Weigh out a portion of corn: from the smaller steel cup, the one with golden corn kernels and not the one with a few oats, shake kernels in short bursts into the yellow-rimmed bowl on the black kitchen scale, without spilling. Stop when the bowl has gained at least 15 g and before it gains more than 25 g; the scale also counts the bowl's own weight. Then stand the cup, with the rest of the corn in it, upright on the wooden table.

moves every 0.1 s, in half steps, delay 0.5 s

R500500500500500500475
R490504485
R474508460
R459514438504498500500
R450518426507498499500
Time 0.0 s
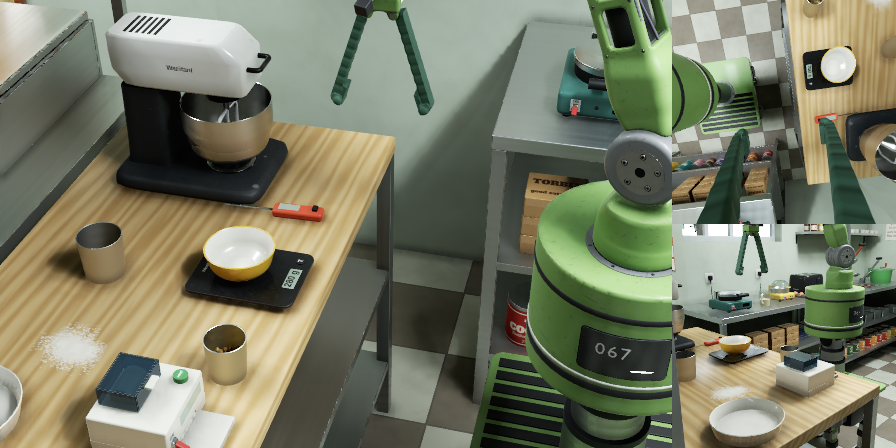C535 R514731673500600500404500528140e587615619

R448518421507498499500
R447520420507498499500
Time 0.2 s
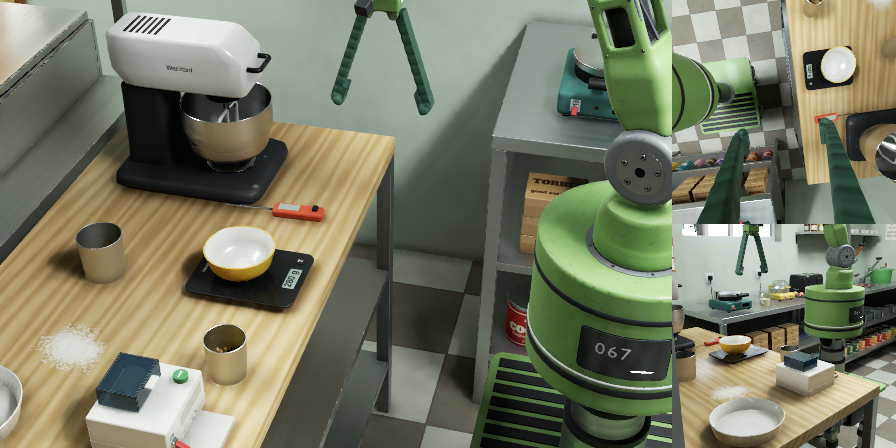C535 R513732672500600500404500528140e586615619

R447522420507496499500
R447522420507496499500
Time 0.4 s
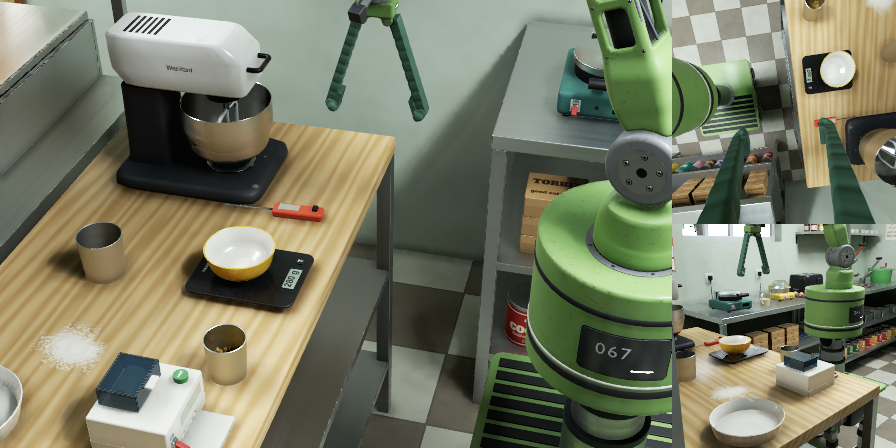C535 R510733667500600501404500528137e586615618

R447522420509498500500
R447524420509498500500
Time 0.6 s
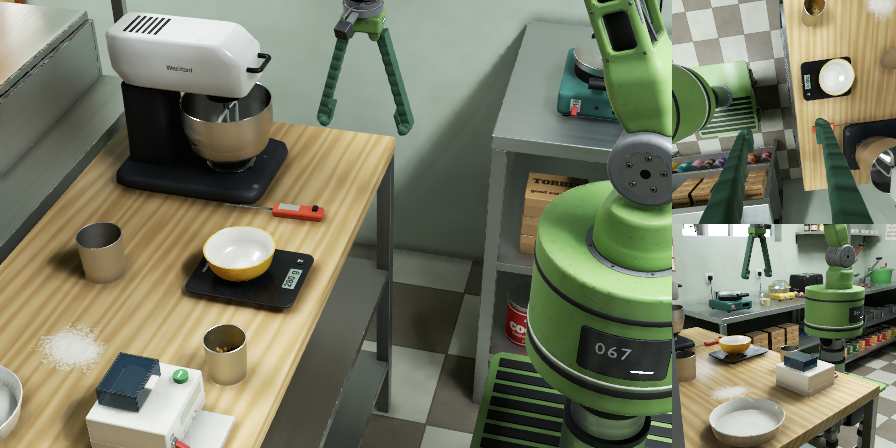C535 R503735656501600505404500527116e582616613

R446524421507496499500
R447524422507496499500
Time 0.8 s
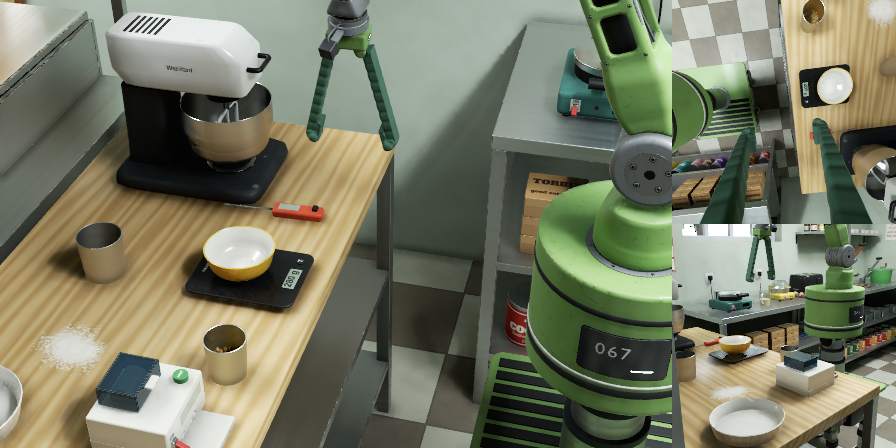C535 R497738647502600509403500525115e578617610

R446526421509496500500
R446528421512496500500
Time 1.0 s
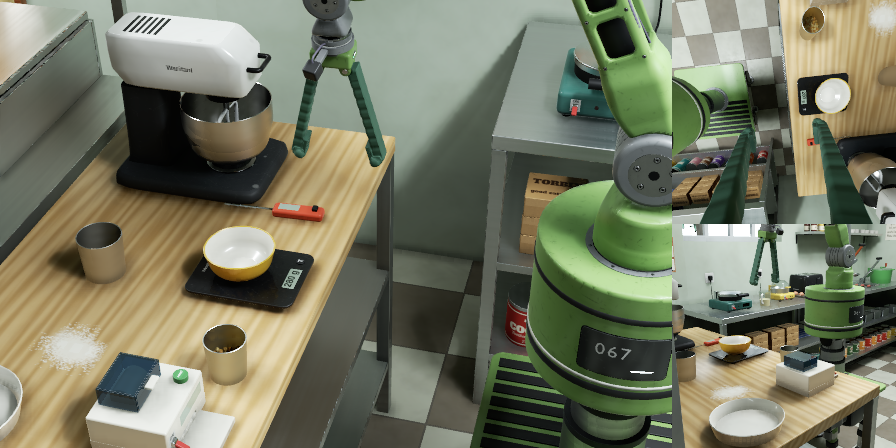C535 R491740638503599513403499525115e574618607

R447530422512496500500
R446530424512496500500
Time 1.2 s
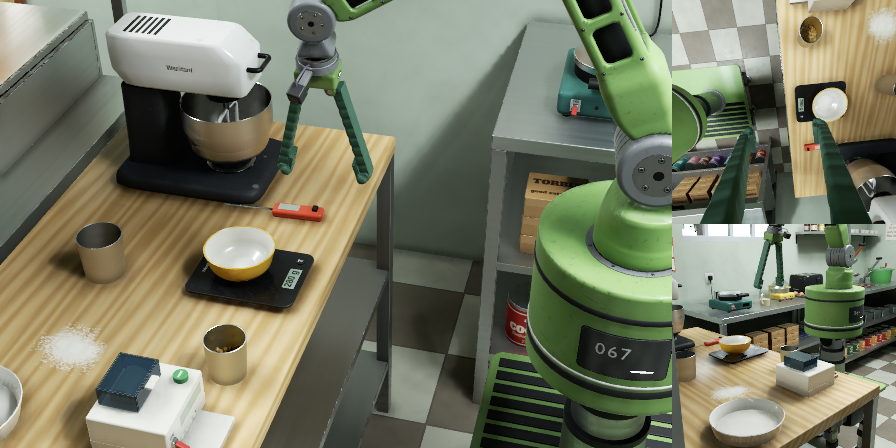C535 R486742632503599516403499524115e571619605

R448532425512496500500
R446536424512496500500
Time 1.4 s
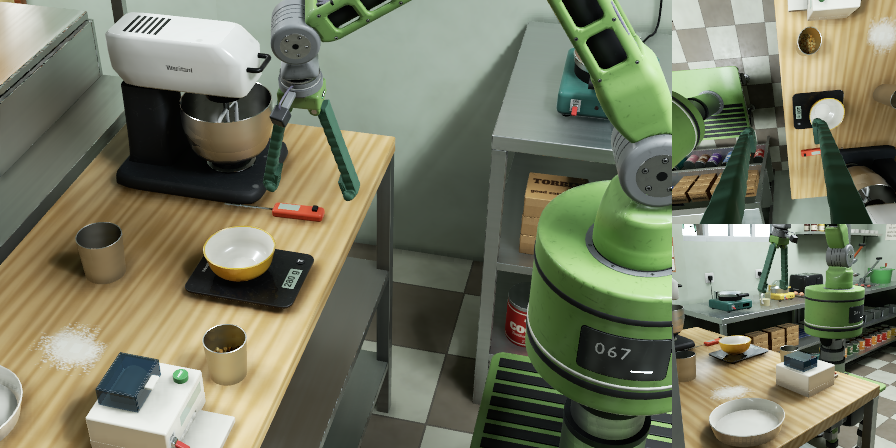C535 R479746621503598521402499522115e563624599

R445538426514494499500
R446540428516494500500
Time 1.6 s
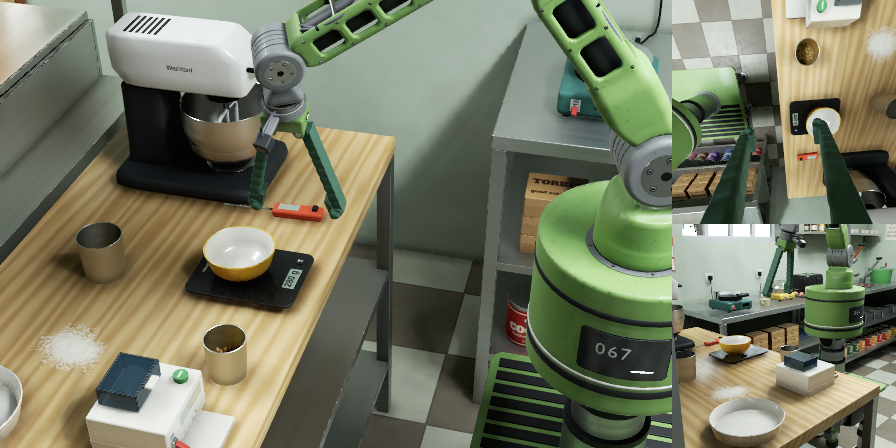C535 R472749612504597526402499521115e556628594

R447544431516494500500
R448548434519492499500
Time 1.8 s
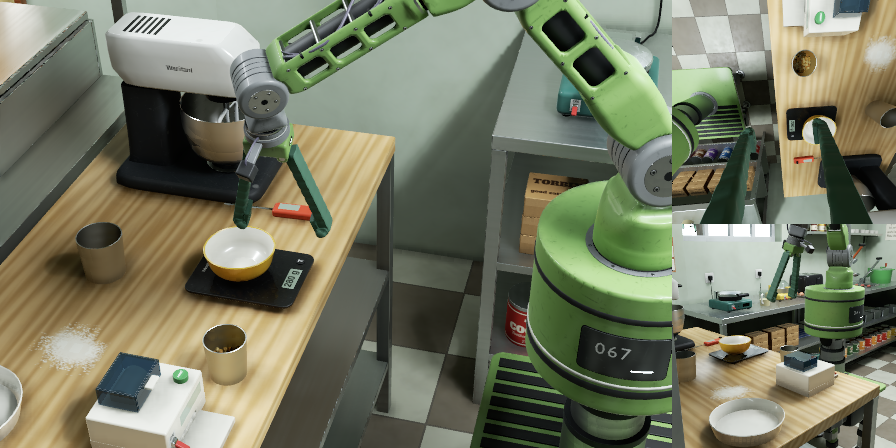C535 R468751606505595529402499519115e553630591

R449556439522492498500
R451564445524492498500
